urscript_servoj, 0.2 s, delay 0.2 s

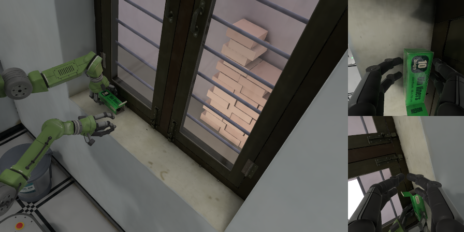R joints -22 -40 67 71 116 55 50, 596 -139 83, 90 -23 -37, -31 26 -91, 3, tips 18 -9 147, 18 10 147, -18 28 147, -18 -28 147. L joints -14 44 19 36 144 106 -23, 709 55 32, 20 -1 -98, 98 -5 20, 65, tips 18 65 146, 18 -16 146, -18 -16 146, -18 64 146. Torso joints 787. Camera 41 -814 1069, 59 38 -71, 66 -74 15
servoj([-0.3890, -0.6927, 1.1721, 1.2357, 2.0161, 0.9526, 0.8791]) # right
rq_move(249) # right
set_thumb([0.018, -0.009, 0.147]) # right
set_index([0.018, 0.010, 0.147]) # right
set_middle([-0.018, 0.028, 0.147]) # right
set_ring([-0.018, -0.028, 0.147]) # right
servoj([-0.2382, 0.7749, 0.3302, 0.6257, 2.5164, 1.8480, -0.4022]) # left
rq_move(123) # left
set_thumb([0.018, 0.065, 0.146]) # left
set_index([0.018, -0.016, 0.146]) # left
set_middle([-0.018, -0.016, 0.146]) # left
set_ring([-0.018, 0.064, 0.146]) # left
set_torso([0.787])

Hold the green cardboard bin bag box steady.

servoj([-0.3888, -0.6919, 1.1716, 1.2351, 2.0161, 0.9520, 0.8798]) # right
set_index([0.018, 0.009, 0.147]) # right
set_middle([-0.018, 0.029, 0.147]) # right
set_ring([-0.018, -0.029, 0.147]) # right
servoj([-0.2391, 0.7739, 0.3223, 0.6267, 2.5240, 1.8332, -0.3943]) # left
rq_move(124) # left
set_index([0.018, -0.017, 0.146]) # left
set_middle([-0.018, -0.017, 0.146]) # left
